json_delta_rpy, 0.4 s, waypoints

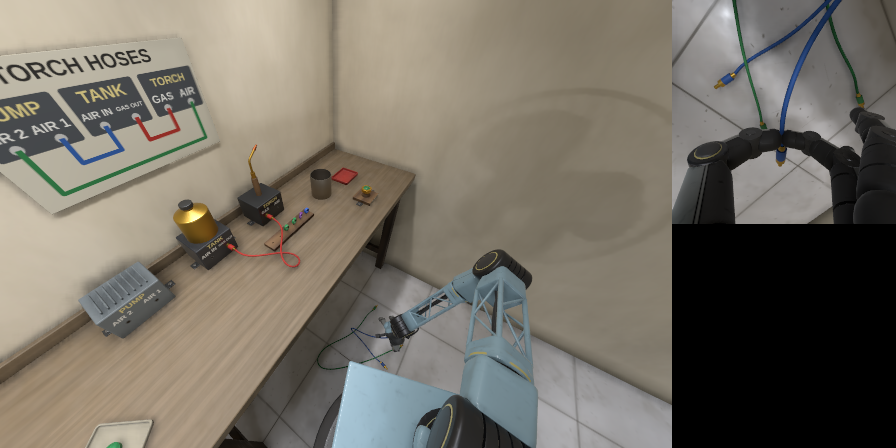R 506 54 133, 17 3 -99, 90 40 16, 0, tips 0 -15 158, 30 95 176, 0 6 162, -30 94 176. Base. Head 15 45. Camera 19 225 1413, 68 19 -71, 27 -96 0

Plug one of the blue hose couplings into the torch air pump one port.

{"arm": {"position": {"x": 0.1, "y": 0.1, "z": 0.0}, "thumb": {"thumb_x": 0.0, "thumb_y": 11.8, "thumb_z": -7.0}, "index": {"index_x": 0.0, "index_y": -0.4, "index_z": 0.2}, "middle": {"middle_x": 0.0, "middle_y": -20.8, "middle_z": -14.1}, "ring": {"ring_x": 0.0, "ring_y": -0.1, "ring_z": 0.1}}}
